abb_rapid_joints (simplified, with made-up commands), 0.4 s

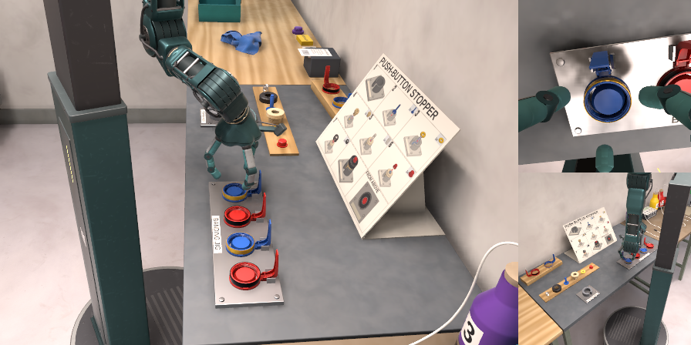R joints 86 -16 107 37 -107 70, 155 -170 867, 0 0 -100, -87 -50 0, 72, tips 0 -45 152, 39 22 152, -38 22 152. Torso joints 832. Base. Camera -290 -1005 1486, 43 72 -54, 87 -49 5
MoveAbsJ [86.4,-15.6,106.7,37.2,-107.1,69.9], v10, fine, tool0;
g_MoveTo 72.2;
Set_thumb [0.0,-44.5,152.0];
Set_index [38.6,22.3,152.1];
Set_middle [-38.2,22.1,152.3];
Set_torso [832.2];
Set_base [0.0,0.0,0.0];

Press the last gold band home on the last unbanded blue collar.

MoveAbsJ [77.2,-17.1,122.9,41.9,-112.7,87.5], v200, fine, tool0;
g_MoveTo 73.8;
Set_thumb [0.0,-44.6,152.0];
Set_index [39.2,22.6,152.2];
Set_middle [-39.2,22.7,152.5];
